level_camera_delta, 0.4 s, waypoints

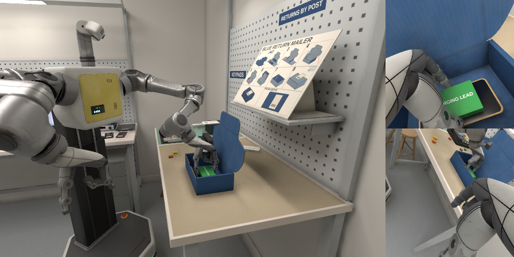R -259 286 422, 0 100 0, 60 0 80, 67, tips 9 -6 134, 16 107 135, 7 47 80, -11 43 72. L 55 392 733, 7 96 -27, -96 -1 -28, 36, tips 12 -10 134, 16 -76 135, 7 -48 68, -11 -47 60. Base. Camera 425, -1 28 96, 100 2 0

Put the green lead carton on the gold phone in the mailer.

R501499501500500499499t500500500m500500499r500500499 L500506500501499500485t498490500i501509498m500500500r500500500 B500501500
